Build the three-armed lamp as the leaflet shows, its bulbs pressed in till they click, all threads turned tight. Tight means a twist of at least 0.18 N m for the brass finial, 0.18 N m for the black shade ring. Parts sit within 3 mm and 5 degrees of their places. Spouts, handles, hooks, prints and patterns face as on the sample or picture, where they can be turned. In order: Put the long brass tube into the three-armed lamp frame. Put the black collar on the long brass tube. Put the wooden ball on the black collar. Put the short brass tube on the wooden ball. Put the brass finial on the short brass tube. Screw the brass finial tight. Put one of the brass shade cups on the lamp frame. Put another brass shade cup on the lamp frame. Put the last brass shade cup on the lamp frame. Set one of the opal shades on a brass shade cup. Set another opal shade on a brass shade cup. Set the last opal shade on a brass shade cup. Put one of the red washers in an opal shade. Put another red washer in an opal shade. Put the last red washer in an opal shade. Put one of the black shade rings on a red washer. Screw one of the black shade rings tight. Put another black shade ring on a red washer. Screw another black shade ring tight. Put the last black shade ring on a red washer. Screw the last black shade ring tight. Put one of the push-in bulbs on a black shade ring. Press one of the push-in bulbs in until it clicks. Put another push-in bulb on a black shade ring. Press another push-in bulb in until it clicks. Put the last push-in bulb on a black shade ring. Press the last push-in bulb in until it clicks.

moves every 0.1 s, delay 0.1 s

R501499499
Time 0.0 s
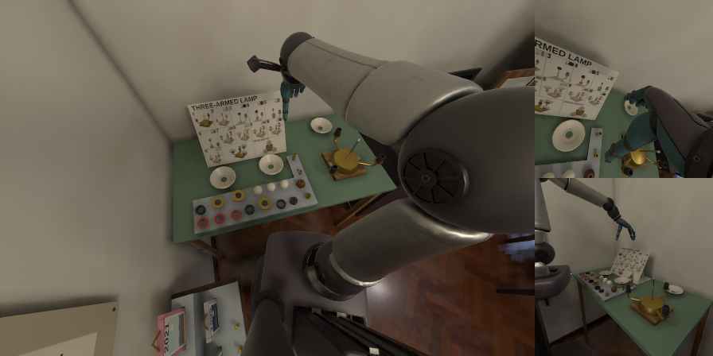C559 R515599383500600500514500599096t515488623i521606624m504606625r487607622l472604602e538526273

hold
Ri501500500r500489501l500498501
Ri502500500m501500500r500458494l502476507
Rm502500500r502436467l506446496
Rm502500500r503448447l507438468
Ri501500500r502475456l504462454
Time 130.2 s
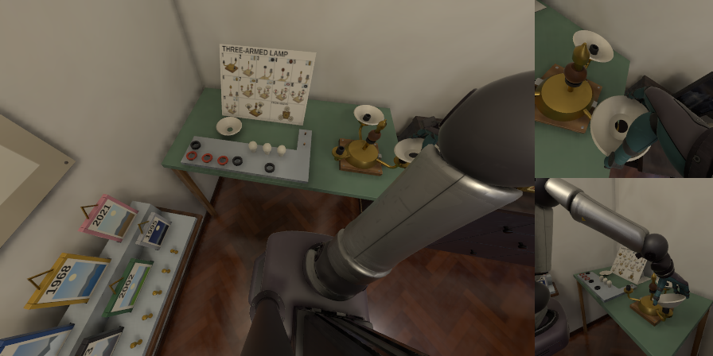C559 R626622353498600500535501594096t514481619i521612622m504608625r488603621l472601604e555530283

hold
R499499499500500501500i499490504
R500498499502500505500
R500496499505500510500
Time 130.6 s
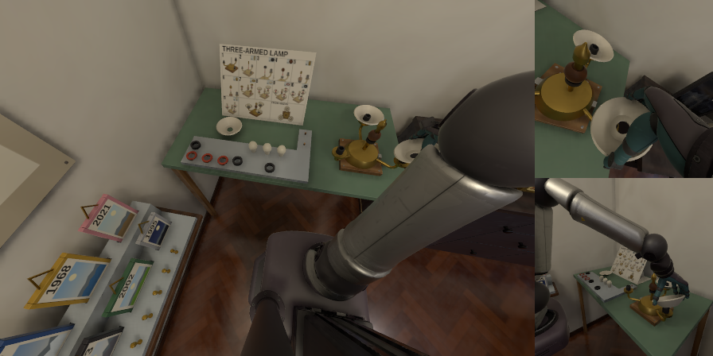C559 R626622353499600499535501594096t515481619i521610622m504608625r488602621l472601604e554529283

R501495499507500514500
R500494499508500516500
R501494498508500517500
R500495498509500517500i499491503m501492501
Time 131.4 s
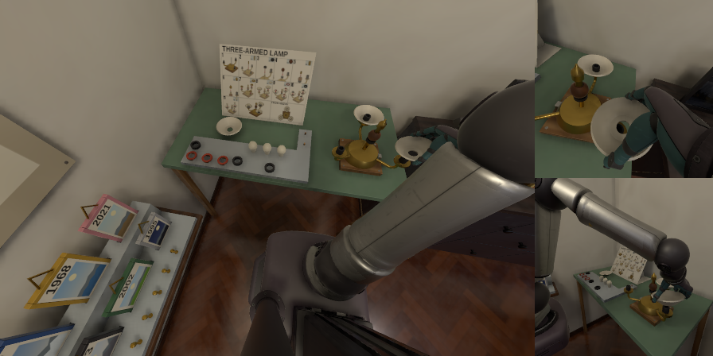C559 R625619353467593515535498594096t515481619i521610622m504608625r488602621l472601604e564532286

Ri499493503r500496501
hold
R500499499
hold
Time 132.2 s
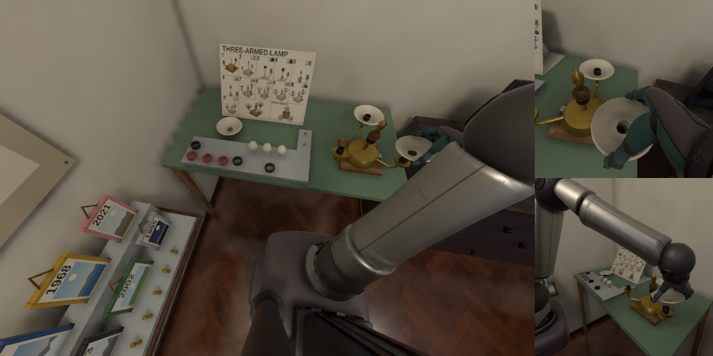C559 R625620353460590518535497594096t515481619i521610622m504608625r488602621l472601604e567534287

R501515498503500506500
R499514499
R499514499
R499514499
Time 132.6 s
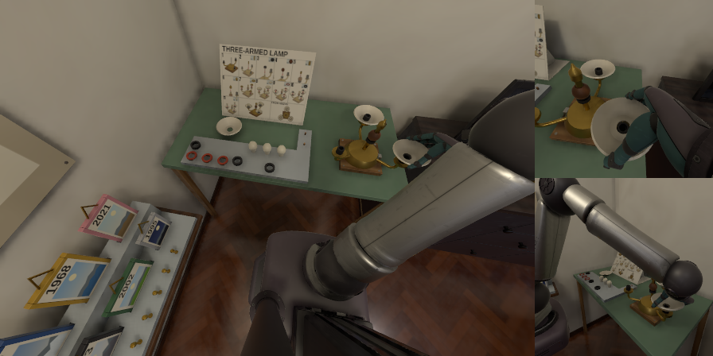C559 R625626353452585521535496594096t515481619i521610622m504608625r488602621l472601604e573537289

R499513499t498505501i499497501m501496500r500498501
R500509499t499500500i500501500m500500501r500500501
R500505499t500498499i500502499m500502499r500502500l500502499
Rt500497498i500505497m500504497r500504500l500504498
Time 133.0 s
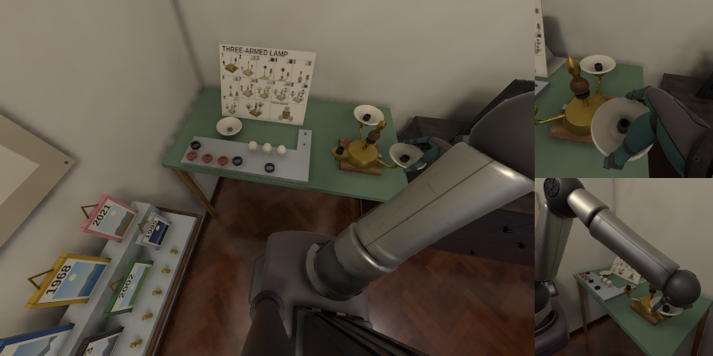C559 R625630353452585521535496594096t515480619i521610622m504608625r488603622l472601604e575538290

Rt501493496i500516490m500512491r500516492l501511493
Rt500491493i500517487m500512491l500514490
Rt498494495i500510492m500508495
Rt499501500i500499498m500502499r500505496l499507494
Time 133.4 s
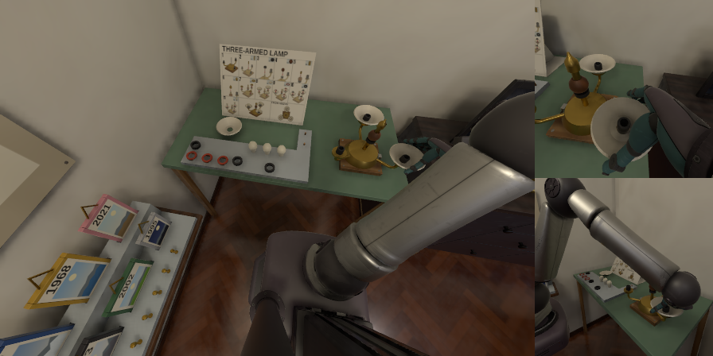C559 R625631353452585521535496594096t516472615i521622616m504619618r488616616l473610598e575538290

Ri500496502
Rt501503502i500497502r500502499
R498499499r500501500
Ri500499501
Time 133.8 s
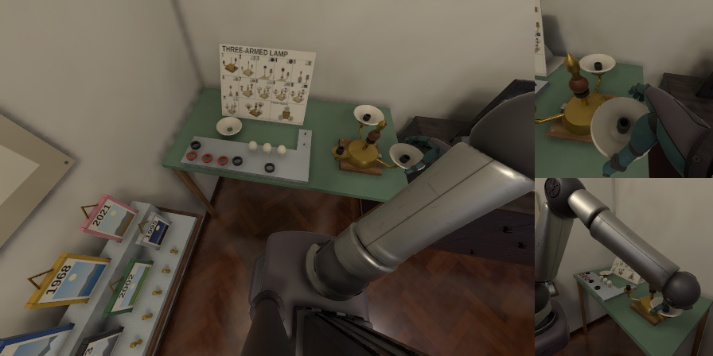C559 R625631353452585521535496594096t515473615i521621615m504621617r488621613l472615594e575538290

hold
hold
hold
R499485499500499499500
R497470500500497498500t500498499i500501499m500501499r500501499l499503497
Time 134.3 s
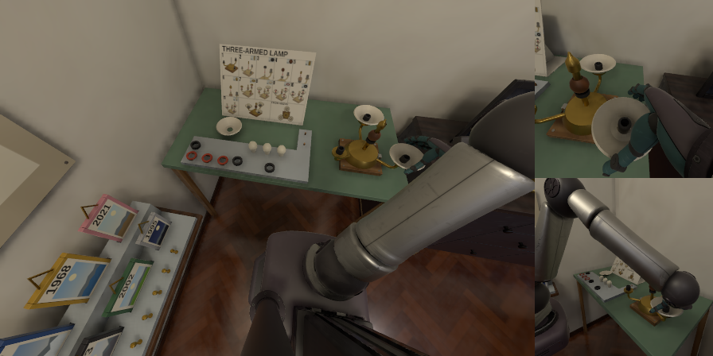C559 R624631353452585521535496594096t515474615i521620616m504621617r488621613l472615594e575538290

R490451503499494497500
R481443507499491496500
R468442512498488495500
R456449516498487495500
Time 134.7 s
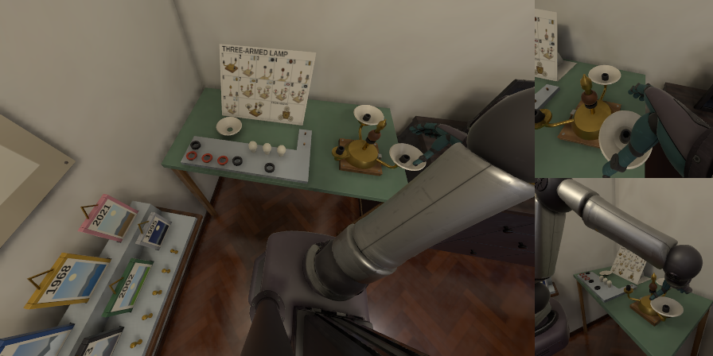C559 R621615355454587517528496596096t515472614i521621615m504622616r487622612l472616593e569534287

R445461519498487494500l500502498
R438473522499488495500
R434484523499488495500
R433491524499488495500
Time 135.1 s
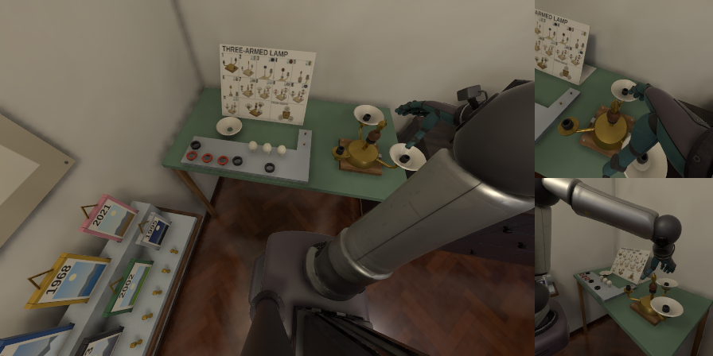C559 R603603361458590509513496599096t515472614i521621615m504622616r487622612l472617593e558530281

R432497524499487494500
R432502524500487494500
R432506524500487494500
R432509523500488495500
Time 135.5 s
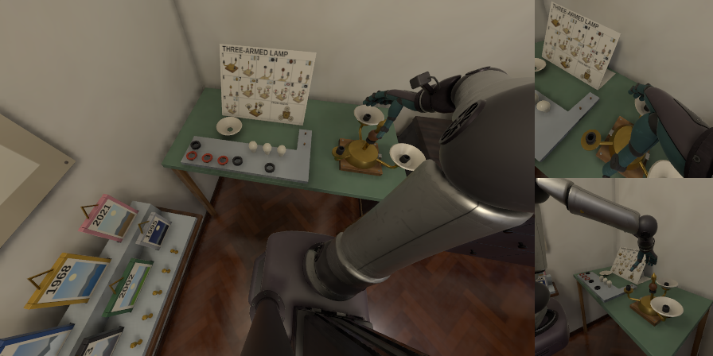C559 R580602369464593502498497600096t515472614i521621615m504622616r487622612l472617592e550527277

R433511523500488494500
R433513523501488494500
R434515523501487494500
R434516523501487495500
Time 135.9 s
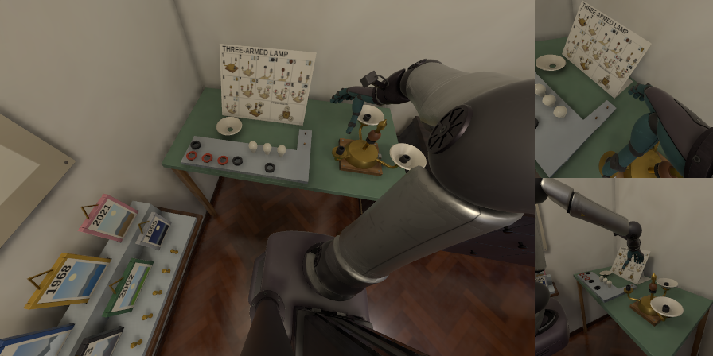C559 R557606377471596497483498599096t515472614i521621615m504622616r487622612l472617592e547527276

R434517523501488495500
R434518522502488495500
R435520522502488495500
R435521521502487494500
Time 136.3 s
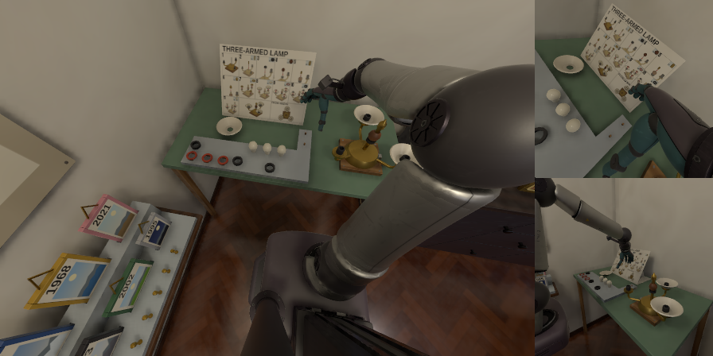C559 R535612385477597494468499595096t515472614i521621615m504622616r487622612l472617592e546528282

R435522522502488495500e487510531
R436522521503488495500
R436523521503488495500
R437523521503487495500
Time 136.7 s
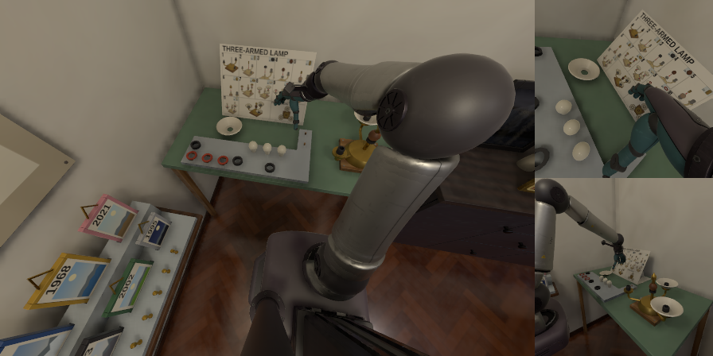C559 R513620393485599493455499589096t515472614i521621615m504622616r487622612l472617592e542531292

R437524521503487495500
R437525521503487495500
R437526521504488495500
R437526521504488496500
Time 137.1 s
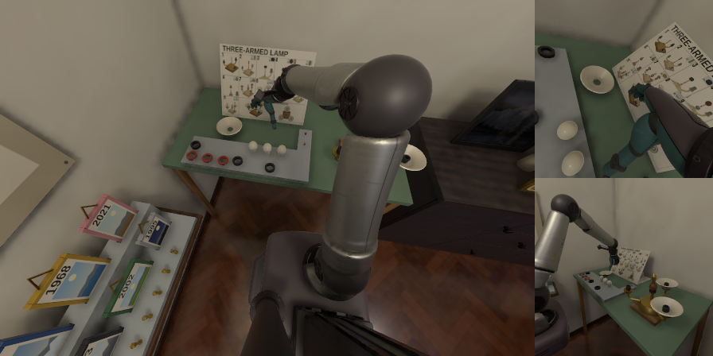C559 R491629400492600494441500581096t515472614i521621615m504622616r487622612l472617592e536537305

R438527521504488496500
R438527521504488496500
R439528520504489496500
R441527519503492497500
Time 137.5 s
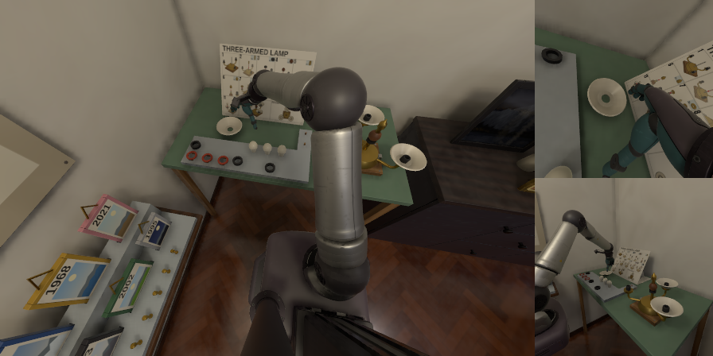C559 R470638408498600497430501572096t515472614i521621615m504622616r487622612l472617592e525547316

R450523516502495499500
R461518513
R477511507
hold
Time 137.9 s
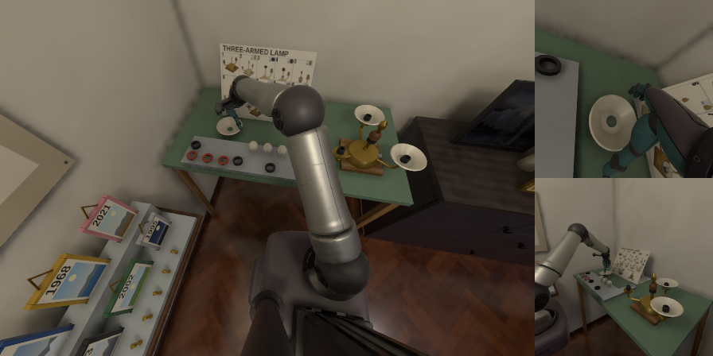C559 R453646413500600499426501567096t515472614i521621615m504622616r487622612l472617592e514559324

R498500500501500500500
hold
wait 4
R502499499
hold
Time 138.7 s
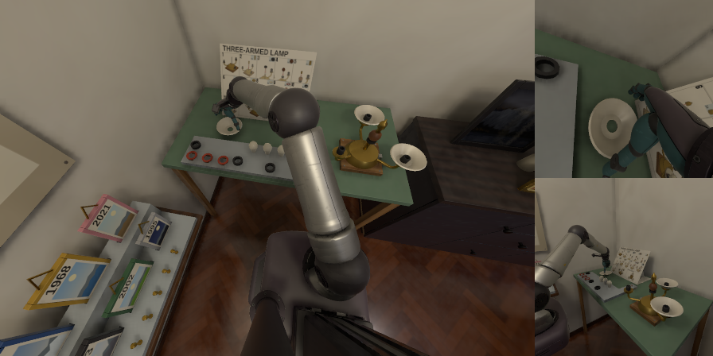C559 R452647414500600500426500567096t515472614i521621615m504622616r487622612l472617592e512561325

R502498499
hold
hold
R501499499
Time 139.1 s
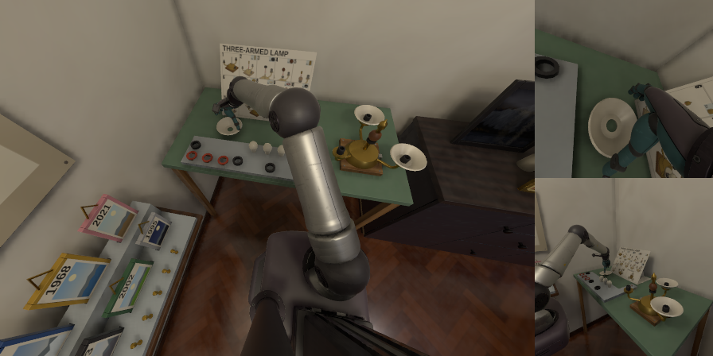C559 R452647414500600500426500567096t515472614i521621615m504622616r487622612l472617592e513561325

hold
R501503500
R502508501
R502513501e497507504
R502515500e497507504
R501516499e497507504
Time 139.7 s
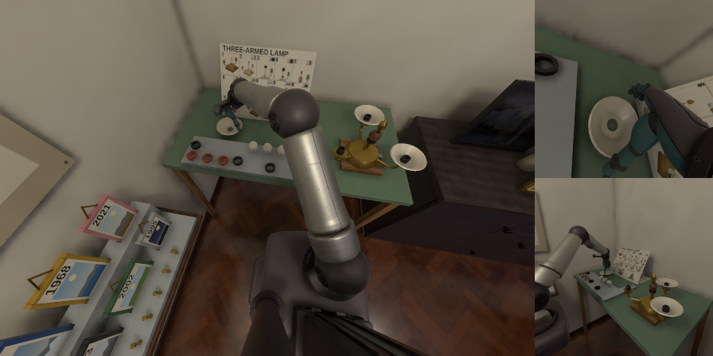C559 R452649415500600500426500567096t515472614i521621615m504622616r487622612l472617592e512562326

R501516499e498508505
R501513499t500505503i500495504m500495504r500495504l500495505
R501509499
R500505499i500494504m500495504r500495504l500495504
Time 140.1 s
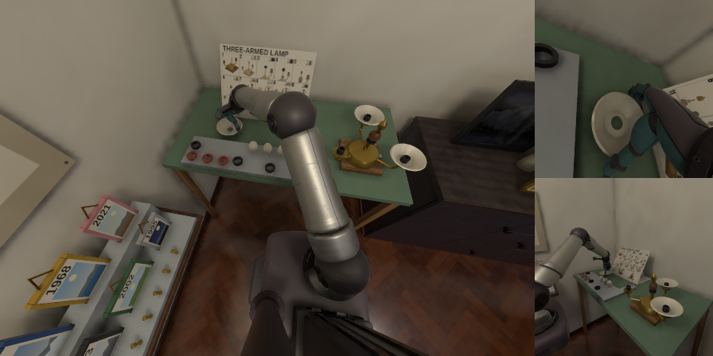C559 R453655415500600500426501567096t515473614i521620615m504621616r487621612l472616593e512565328

Ri500493504m500494503r500494504l500492506
Rt500502501m500494503r500494503l500491506
Rt500498499i500498501m500494503r500494503
Rt500497498m500495503r500494503l500496502
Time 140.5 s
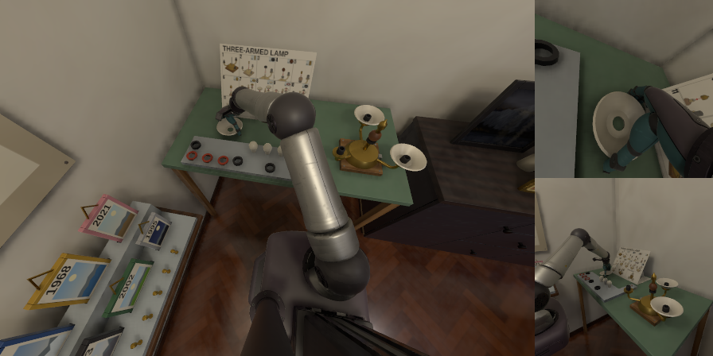C559 R452656415500600500426500567096t515476616i521614620m504613621r488614618l472604602e512565328

Rt500497498m500496503l500496502
Rm500495502r500496502
Rm500495501r500496501l500502499
Rm500494500r500496501
